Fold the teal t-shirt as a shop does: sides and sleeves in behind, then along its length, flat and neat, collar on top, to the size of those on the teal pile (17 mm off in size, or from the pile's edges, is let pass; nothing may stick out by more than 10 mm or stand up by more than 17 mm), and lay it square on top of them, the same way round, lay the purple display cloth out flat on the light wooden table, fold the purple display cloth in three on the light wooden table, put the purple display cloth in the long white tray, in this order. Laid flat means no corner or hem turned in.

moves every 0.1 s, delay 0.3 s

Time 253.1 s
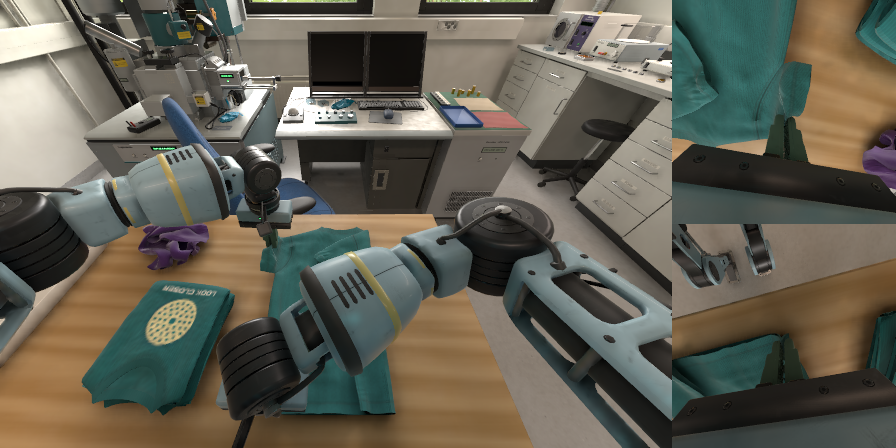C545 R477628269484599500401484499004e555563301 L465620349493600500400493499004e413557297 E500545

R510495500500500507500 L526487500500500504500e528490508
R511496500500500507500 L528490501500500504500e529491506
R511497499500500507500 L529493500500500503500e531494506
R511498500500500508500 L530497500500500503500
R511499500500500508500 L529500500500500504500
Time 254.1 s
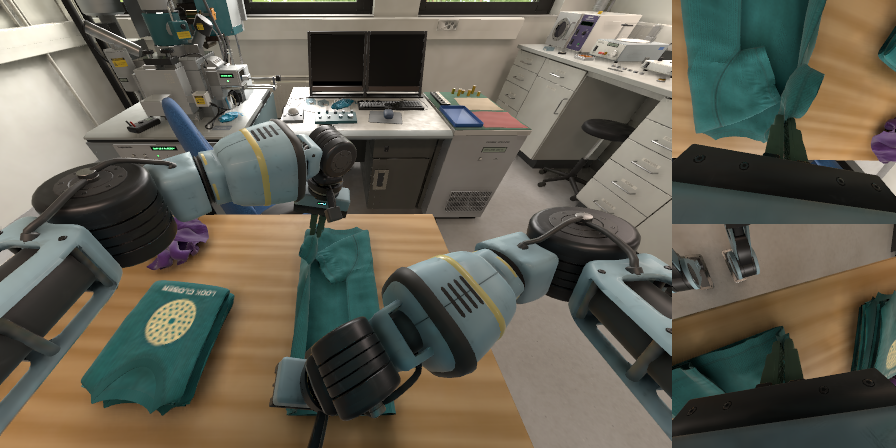C545 R488624269458591500409458499004e581567300 L494613349480598499402480499004e444552302 E500545

R507504500500499507500 L517515500500500503500
R505505500500500506500 L514517500500500503500
R504505500500500506500 L512516501500500503500
R503505500500500506500 L509516501500500503500
R503505499500500505500 L507516500
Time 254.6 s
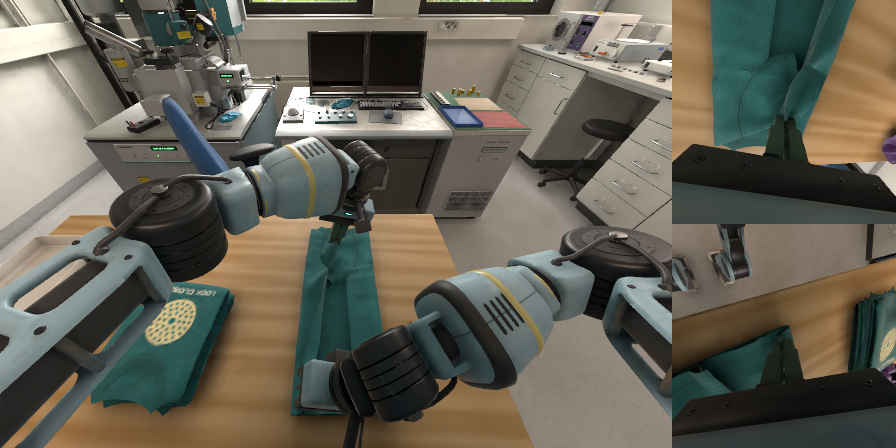C545 R491626270448585500415448499004e593572296 L504620349475597500403475499004e460557300 E500545

R502505499500500504500 L505515500500500502500
R501505500500500504500 L503513500
Re505500497 L502507500
hold
hold
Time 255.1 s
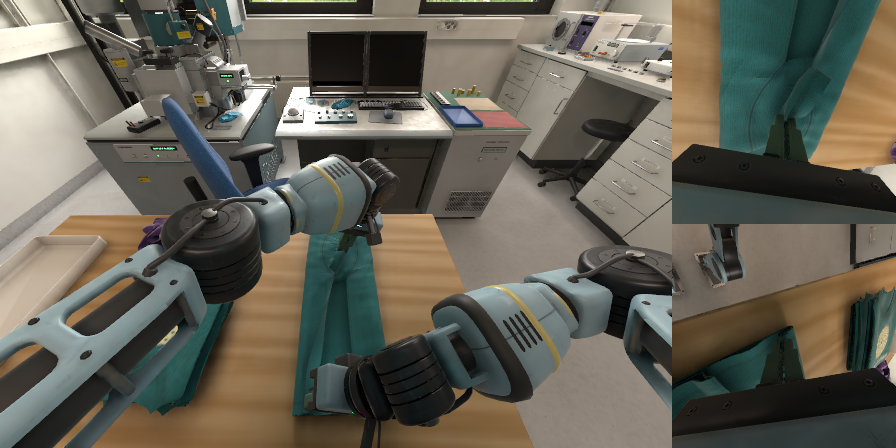C545 R493629269440580500420440499004e599576292 L508628349471596499404471499004e470562296 E500545

hold
hold
L500500500500500501500
L500500500
hold
hold
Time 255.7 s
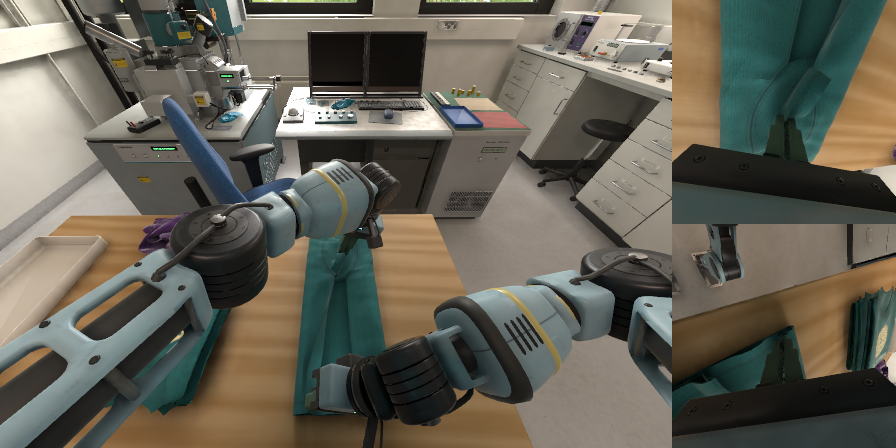C545 R493629270440580500420440499004e600576292 L508629350471596500404471499004e471562296 E500545

hold
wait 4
R497498500500500500516 L495499500500500500516
R495496500 L490499500
R495496500 L492499500
R499499500 L498500500500500499500
